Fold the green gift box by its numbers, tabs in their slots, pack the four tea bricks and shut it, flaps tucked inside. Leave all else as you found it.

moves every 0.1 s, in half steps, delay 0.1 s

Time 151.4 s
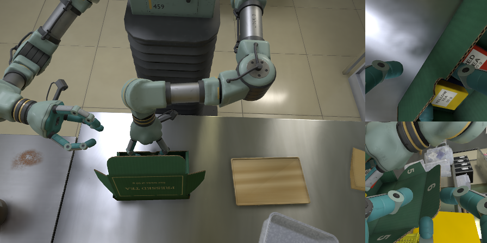C564 R448639312596517478498426433036t500474646i523513646m477513646e380659387 L477684316501597476588488454061t500538647i533481647m467481647e546624344

L506500549500504500500
L506498563500506500500
L509498574500508500500
L509496576500508500500
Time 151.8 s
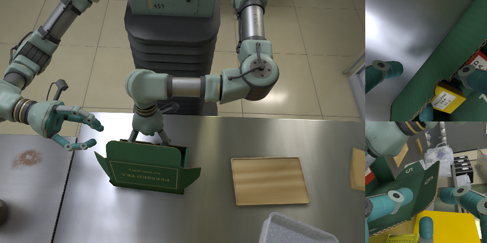C564 R448639312596517478498426433036t500474646i523513646m477513646e380659387 L478684324500597476587488452061t500539647i533481647m467481647e548624344

L510496566
L508498549500504500500t500499500
L505498529
R502498502
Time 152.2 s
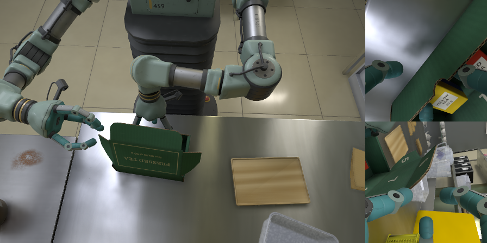C564 R448639312596517478498426433036t500474646i523513646m477513646e380659387 L479684334499597475585487449061t500539647i533481647m467481647e549624344

hold
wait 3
R504496502 Lt500499499
R506498503 L504496502
hold
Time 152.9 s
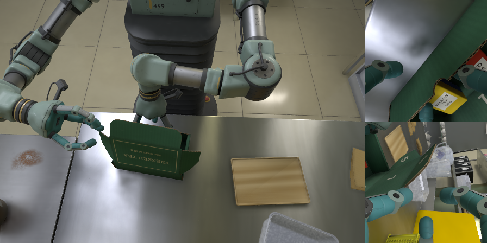C564 R448639312596517478498426433036t500474646i523513646m477513646e380659387 L479684335500597476585487449061t500538646i533481647m467481647e549624344

hold
hold
hold
R510498515500508500500 L502496504500504500500
R521500529502514500500 L501496506500510500500
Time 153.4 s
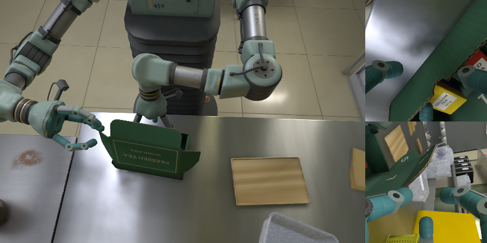C564 R449639312596517478498426433036t500474646i523513646m477513646e380660387 L479684335499597476585488449060t500538646i533481647m467481647e550624344

R534502538502520500500 L501496506500514500500t500500501
R544502539502520500500 L503498506500514500500
R555502525500516498500 L503498506500514500500
R563500510 L503498504500514500500
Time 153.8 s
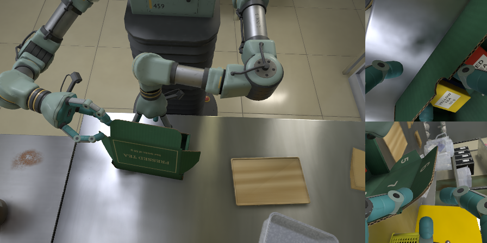C564 R454640317593517468491427433036t500474646i523513646m477513646e379664393 L479684336498597476581487442061t500538647i533481647m467481647e550624344

R565502498 L502498504
R559500493500500500500t500503500i497498500m503498500
R541500497t500504500m504498500
Rt500504500i496498500m504498500
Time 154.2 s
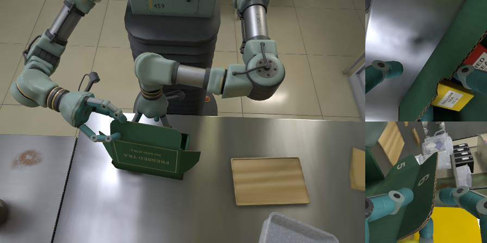C564 R463641316593516466488427433035t500474646i522513646m478513646e383667391 L479684336497597476578487438061t500538647i533481647m467481647e551624344

R507498505t500504500i496498500m504498500
Rt500504500i496498500m504498500
Rt500504500i496498500m504498500
Rt500504500i496498500m504498500
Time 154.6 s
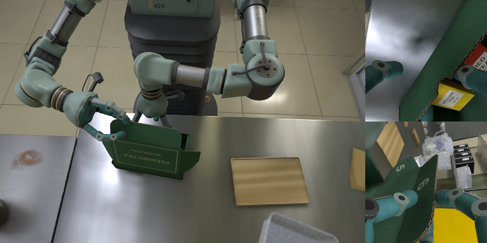C564 R465641316593517466488427433023t500481646i517510646m483510646e384668390 L479684336497597476578487438061t500538647i533481647m467481647e551624344

Rt500504500i501500500m504497500
Rt500504500m504497500
Rt500504500m504497500
Rt500504500m504498500
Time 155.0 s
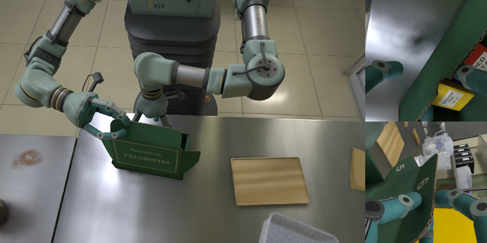C564 R465641316593517466489427433016t500486646i517510647m488507647e384668390 L479684336497597476578488438061t500538647i533481647m467481647e551624344

Rt500504500m504498500
Rt500504500m504498500
Rt500502500m504497500
Rt500499500m505497500
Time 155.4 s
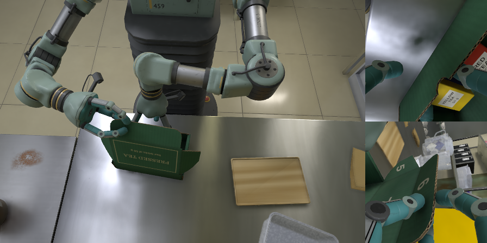C564 R465641316593517466489427433011t500489647i518511647m492505647e384668390 L479684336497597476578487438061t500538647i533481647m467481647e551624344

Rt500506497i492495496m507495495
Rt500518490i479488488m520488484
Rt500527482i470482478m529483472
Rt500528480m528481471
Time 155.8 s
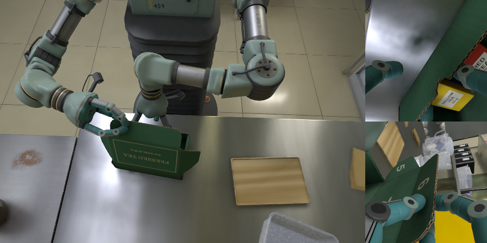C564 R465641316593517466489427433001t500491646i508507642m497504645e384668390 L479684336497597476578488438061t500538647i533481647m467481647e551624344

Ri477484480
R502496504m527480472
hold
R502496504498500502500
R501500494483500504500
R500504484467502506500
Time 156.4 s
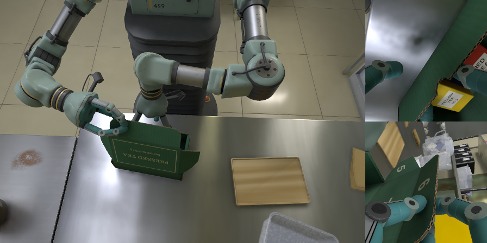C564 R465641316593517466489427433000t500492645i506507641m497504645e384667390 L479684336497597476578487438061t500538647i533481647m467481647e551624344

R498510480446502510500
R500514486436504512500
R501524490430508516500e523544529
R501534494430514516500
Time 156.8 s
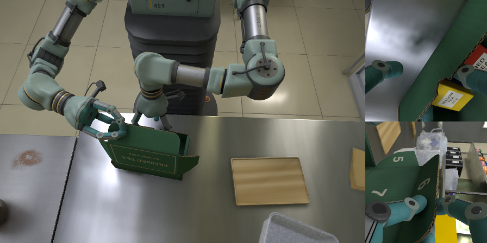C564 R465642314592512462492412453000t500492645i506507641m497504645e385670391 L479684336497597476578487438061t500538647i533481647m467481647e551624344

R501542490430518516500 Lt500500499
R501548488430518514500t501526482m527478472
R500548484434516512500 Lt500500499
R500544484442514511500
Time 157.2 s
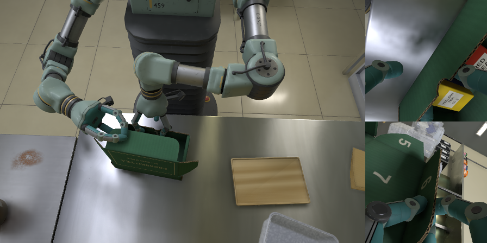C564 R465648312587500450499400498000t500493645i506507641m497505645e390678398 L479684336497597476578487438061t500539646i533481647m467481647e551624344

R499532488461510507500
R501520494m525475472
Rm528479471
hold
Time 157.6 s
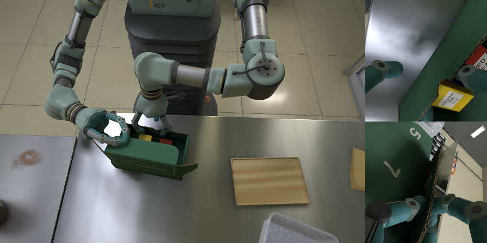C564 R464652310584491447502402520000t500493645i507506642m498506645e395685402 L479684336497597476578487438061t500539646i533481647m467481647e551624344

hold
Rt501524483 Lt500500501
R502510500498500502500t501524483
R502518502492498503500t501524483
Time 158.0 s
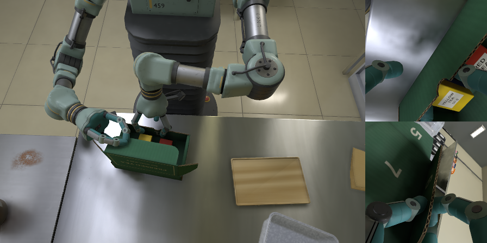C564 R464652309584491447503402520000t500494645i507507642m498507645e395685402 L479684336497597476578487438061t500539647i533481647m467481647e551624344

R502520502489496505500t501524483 Lt500499500
R502516502t501524483
Rt501524483
Rt501524483
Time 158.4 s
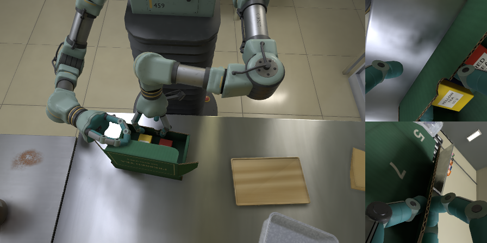C564 R464654310585490449504404526000t500494645i508506642m499507645e396686403 L479684336497597476578487438061t500538647i533481647m467481647e551624344

hold
hold
R502508496502502500500
R501512494502504500500
R501512494
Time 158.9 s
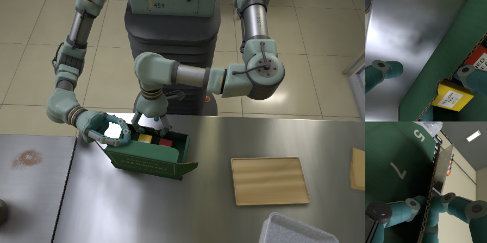C564 R464654310585489449504404526000t500494645i508506642m499508645e397686403 L479684336497597476578487438061t500538647i533481647m467481647e551624344

R500508498t501524482
R503498510508502501500t501524482
R505486523518504498500t501524482
R506474533533500496500t501524482
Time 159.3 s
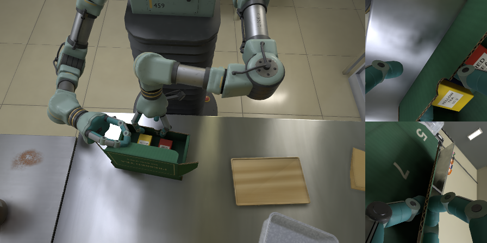C564 R464655309585489448503403526000t500494645i508505642m500508644e397686403 L479684336497597476578487438061t500538647i533481647m467481647e551624344

R504464537545496493500t501519488i481489486m522483480
R503464539547492494500t500507496i493496496m508494494 Lt500500499
R501468538541490495500t500499500i501500500m500501500 L502494500
R490472537529490495500t500498500i502501500m499502500 L502478496
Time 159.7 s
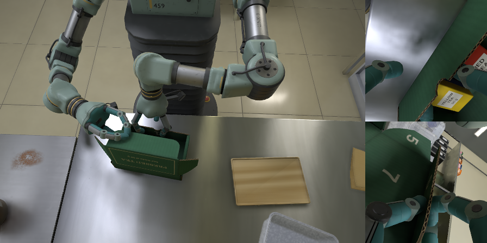C564 R465651314585498448500400504000t500493645i508506642m498507645e390682404 L479684336497597476578488438060t500538647i533481647m467481647e551624344

R472474535519492496500t500498499i503501500m499502499 L505458491500500502500t500496500i496503500m504502500
R450476534t500497499i503501500m498502499 L515428490502500504500i495503500m505503500
R435480535504496500500t500486500i514507502m485506500 L529412491505500511500t500496501i495503500m505503500
R423486535499496508500t500477500i523512503m479507501 L558418489510500521500t500496501i496502500m504502500
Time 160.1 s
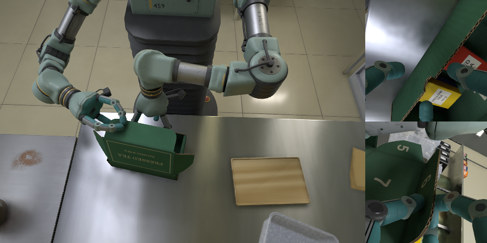C564 R461647320588503452498401490008t500489645i511508643m496509645e384678405 L480679335496597476578488438054t500535646i531482647m469483647e552620344

R420490531496494518500t500483501i517509503m482505502 L584442486514500534500t500498500i496503499m504502499
R428492510492488535500t500493501i507504502m489503502 L605462480517498540500t500490497i486508495m513508495
R441492485488480553500i498499501m495501501 L612472477521498545500t500499500i499500500m501500500
R450490466484472565500 L612474471521498545500i503498501m497498501
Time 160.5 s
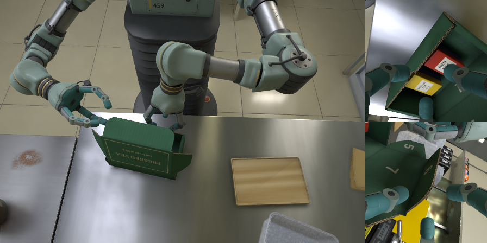C564 R449646325588508454504400491046t500469646i530517646m477515646e374671411 L488668333484597482578502438045t500532647i526485646m474485646e572620347

R453492458484466569500i497498500 L609474465523498545500
R453492456484460567500m499500500 L606474454523498543500
R457496455486458563500 L603472446523498543500
R472504450489460555500 L600472436525498541500
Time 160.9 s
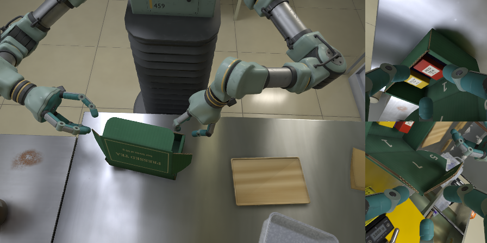C564 R439646318586539469543410505045t500469647i527515646m474516647e367652398 L508663327456590495574533442044t500531647i526485646m474485646e596629358

R489516444493466545500 L598470425525498541500
R508526447494480532500 L587470412525498539500
R522534450496494518500 L574470400524498537500
R527534463499502510500 L543472396517500526500
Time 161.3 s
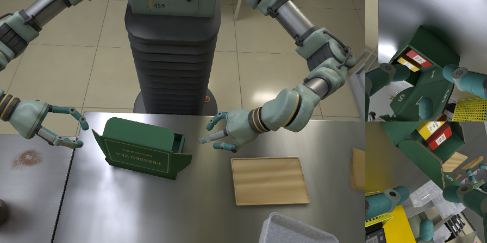C564 R435648311578560482562424519045t500469647i527515646m474516647e372638383 L522659317439579506566555448045t500531647i526485646m474485646e604631364

R524528471499506506500 L512476397510500515500
R517520478 L482482401503500508500
R512512487 L444492417500494504500
L413500437498490504500
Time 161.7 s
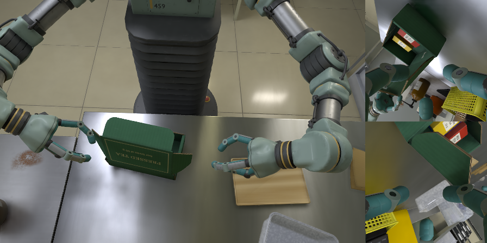C564 R439654303574565482567429520045t500469647i527515646m474516647e376639378 L528654297427567514556570455045t500531647i526485646m474485646e592626356

R502500500 L407506467498490504500
L421506490498490504500
L453504502
hold
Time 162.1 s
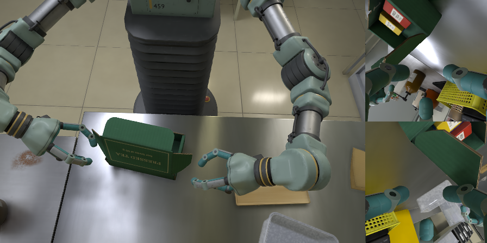C564 R440655302574565481568429520045t500469647i527515646m474516647e377639378 L516655289425565510556571457045t500531647i526485646m474485646e580626350

hold
hold
hold
hold
hold
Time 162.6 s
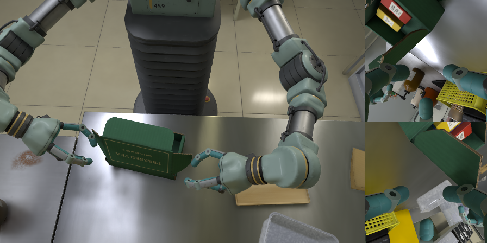C564 R440655302574565481568429520045t500469647i527515646m474516647e377639378 L511655289424565508556571458045t500531647i526485646m474485646e580627350

hold
R500496502
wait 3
R489500511495506507500 L504502500489494493500
R474502517492514515500 L508508497478488483500
R458506527487520523500 L512512499470480478500
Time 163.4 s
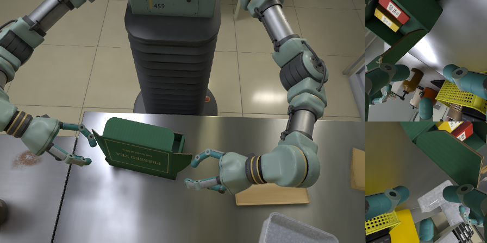C564 R439655302573565480568429520045t500469647i527515646m474516647e376639378 L511655288425566507557570457045t500531647i526485646m474485646e580627350

R452508532485526526500e460506550 L511512505470474478500
R454512535485528524500 L512514518478470483500
R463514538487530521500 L509514525489470491500
R479514538490530513500 L507510523496480498500
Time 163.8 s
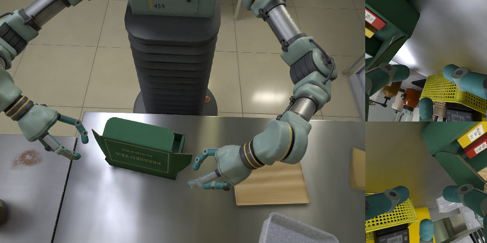C564 R430658307558573464581442513045t500469647i527515646m474516647e369640387 L514659288435575484572554457045t500531647i526485646m474485646e589630355

R496512536495528507500 L502506514
R511508524 L495500509
R518504514500510500500 L489500511
R521502511 L486500516
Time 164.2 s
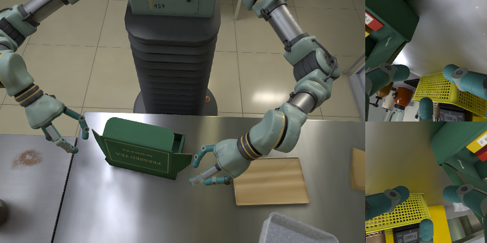C564 R429660312549574454584446503045t500469647i527515646m474516647e365642394 L514660291437575479575553461045t500531647i526485646m474485646e593633357

R523502513 L487502525
R524500517 L488502531
R526500517 L486502535
R530500518 L482502534
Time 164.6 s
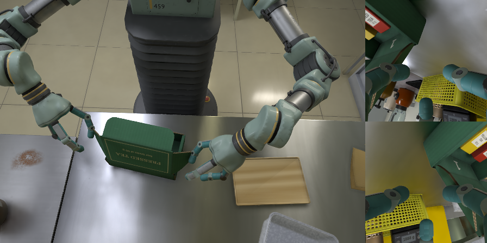C564 R433661313549574454584446502045t500469647i527515646m474516647e365643394 L511661294437575479575553461045t500531647i526485646m474485646e594634358

R531502514i500501500 L478502534
R533502512 L474502531
R533500508500498500500 L471500527500502500500i500498500
R533496496500484502500i500502501 L466496514500514500500
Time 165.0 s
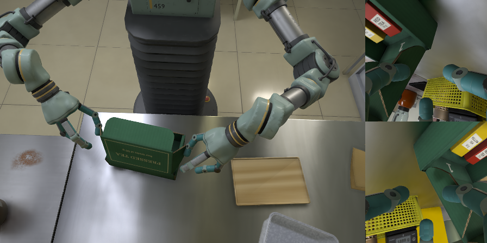C564 R437662316549574454584446502045t500469647i527514646m474516647e367644393 L508661299437575480575553461045t500531647i526486646m474485646e594635359

R532490486500470502500 L464492502500530500500
R530490482500458500500 L466490496500542500500
R528494485500452500500i500503500 L468492498500548502500i501498501
R527496489500450498500 L471496503500550502500
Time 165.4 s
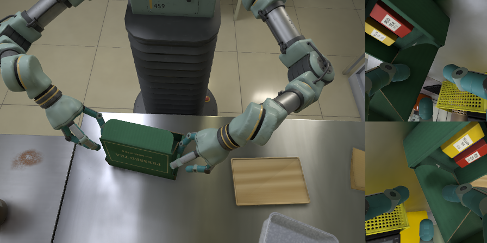C564 R443661314555575463583447517045t500469647i527514647m474516647e370643388 L502661300434575491568553449045t500531647i526485646m474485646e589634356

R525498495498452500500 L475498505500548502500
R520498498498466500500 L483498506500534500500i500497500
Ri499504501
Li500496500
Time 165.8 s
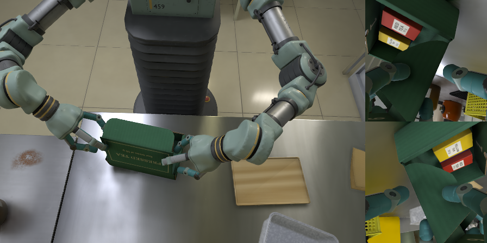C564 R446661313563574478576447537045t500469647i527514646m474516647e373641382 L498661301434574507553554434045t500531647i527486647m474485646e581630351

hold
Ri499504500
hold
R505500507500500500500i499504500 L503502508
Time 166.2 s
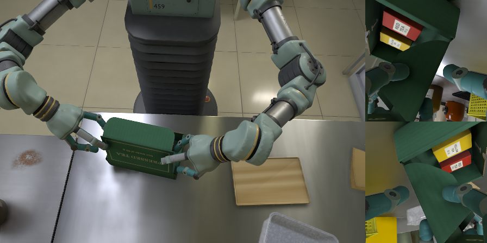C564 R447661313563574478576447538045t500469647i527515647m474516647e374641382 L498661301434575508552554434046t500531647i527485646m474485646e580630351

R508506515500496500500 L504508519500502500500i499497501
R511516524500494500500 L507516529
R511524526 L506524531i499497501
R509530523i500504500 L505530527
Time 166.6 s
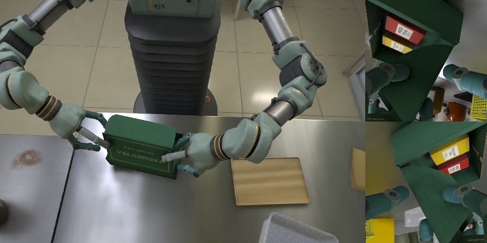C564 R448663315564574480575447540045t500469647i526516647m474516647e374642382 L498663304434575509552553433046t500531647i527484647m474485646e582631352

R506536519 L506536521
R503538512 L505538513
R501540508i500501500 L505540509i500499500
R498538504 L506540503i499500500
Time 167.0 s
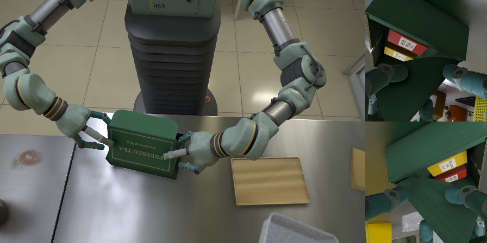C564 R448669318564574480574447540047t500469647i527518647m473516647e373645385 L499669307434575509552554433047t500531647i527482647m473484647e584635354

R496538500i500499500m501499500 L506540499i499501499
R496530498 L504532497m502501500
Ri499499500 L502518498i499501499
Rm502499499 Li499501500m504502500
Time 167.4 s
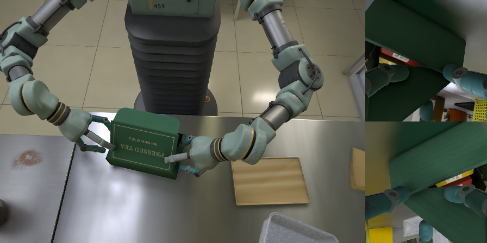C564 R447675317564574480574447540047t500469647i528517647m472516647e373648387 L500675306434574509552554433048t500531647i526484647m471484647e584639355

Ri498499500 Lm505502499
R502500502m503499499
Lm506502499
Rm504498499 L500502504500502500500m506503499
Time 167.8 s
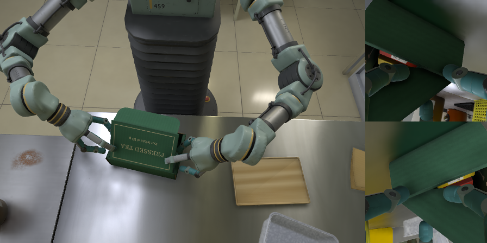C564 R447676317564574480574447540047t500469647i527516647m472516647e373649387 L500675306434574509551554433047t500531647i527485647m471483647e584639355

R501500508 L500506504500508500500i499500500m507503499
R499500512t500497500i501501500m502499499 L499510506500516500500
R492492515 L497514508500526500500m507503498
R488478517498498500500t500498500i501502500m502500499 L495516507500530500500m508504498
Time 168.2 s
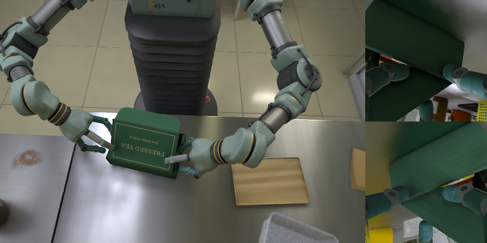C564 R447676318564574480575447540047t500469647i527515647m472516647e373649388 L500676306434574511549554431048t500531647i527485647m471483647e583639354

R489458525481484504500i501502500m500501500 L495514505500524498500m509504498
R498442536463468510500m498501501 L495510505500514498500m510503498
R510432550437448519500
R523430561418434526500t500496500i504502500m495503500 Li501502500m510502498
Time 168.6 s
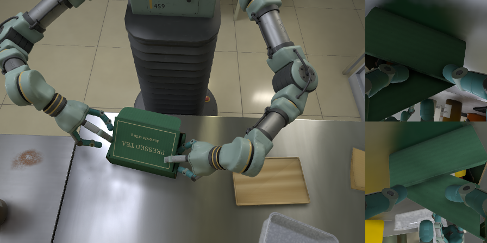C564 R446669322564574477571455554050t500467647i529517647m472516646e369646390 L499677306435574520539554425047t500531647i525483646m471485647e579637352

R534432571405426533500t500488500i511506500m489507500 Lm511502498
R541438577403422537500t500486500i512507500m487507500
R549444582402422541500 Li501503500
R550452585406426543500 Lm511502498
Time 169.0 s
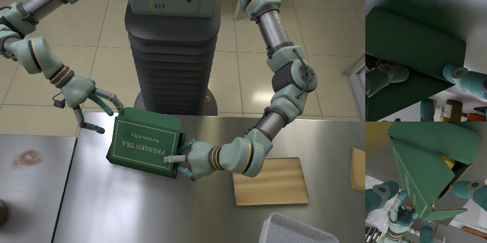C564 R451659333562570465543507590074t500454647i539522647m461522647e364641396 L499677306435573520538554425046t500531647i526483646m472485647e579637352

R545460574419436539500 Li502503501
R537470561438450531500 Lm512501498
R524482537461470520500
hold
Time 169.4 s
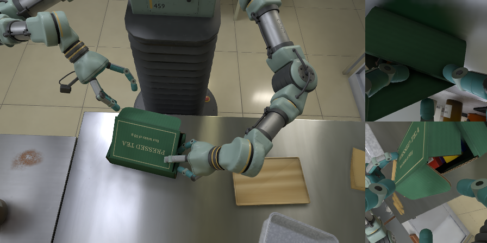C564 R458652345561566456504553585080t500452647i541524647m458524647e362637398 L499677306435574520539554425046t500531647i526484646m472486647e578637352

L499510508498502498500i502503500m512501497
R502498502
Li502504501m513500497
Li503504501
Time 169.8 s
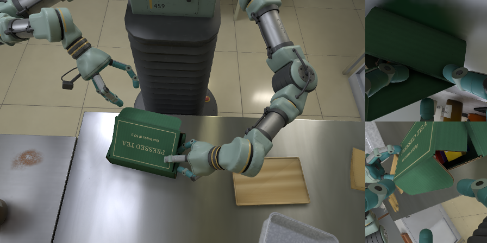C564 R459652346561565455500557582080t500452647i541524647m458524647e362636397 L499677306435574520538554425046t500531647i526484646m472486647e578637352

R510498501
R529496497
R558496491 Li503505501m513499497
R590494485 Li504505501
R615494480 L499510506
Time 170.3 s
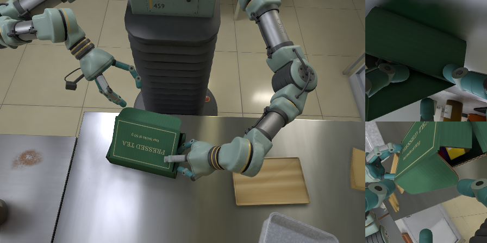C564 R462652345561565455500557582080t500452647i541524647m458524647e364637393 L499677306436574520539554425046t500531647i526484646m472486647e578637352

R630492477 Lm513499497
R632492478500502500500
R629492479e625494398 Lm514499497
R613498481e612492421
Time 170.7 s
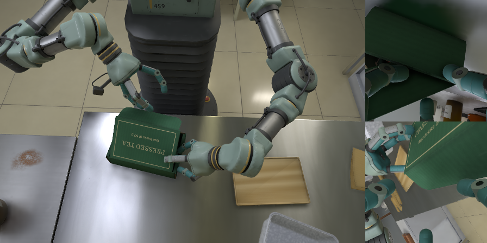C564 R482651341561565455500557582080t500452647i541524647m458524647e383640373 L499677306436574520539554425046t500531647i526484646m473485647e578637352

R582508486e580500451 Li504506501m514498496
R548522490e545520481
R517532492
R503536490 Li505507501
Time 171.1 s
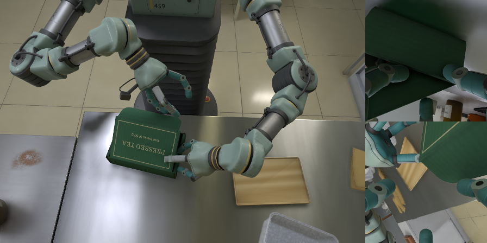C564 R498652338561565455500557582080t500452647i541524647m458524647e398640362 L499677306435574520538554425045t500531647i526484646m474485647e578637352

R496536485
R494532481
R493528477i501500500 Lm511499497
R493524473i502499500
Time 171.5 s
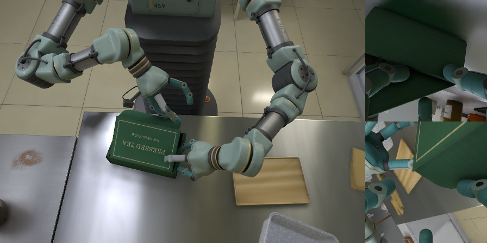C564 R498658336561565455500557582080t500452647i540525647m458524647e398645364 L499677306436574520539554425044t500531647i526484646m475484646e578637352

R493520471 Li506507502m510500498
R493514473i503499500
Ri504498500 Li507507501m509500498
Lm508500498
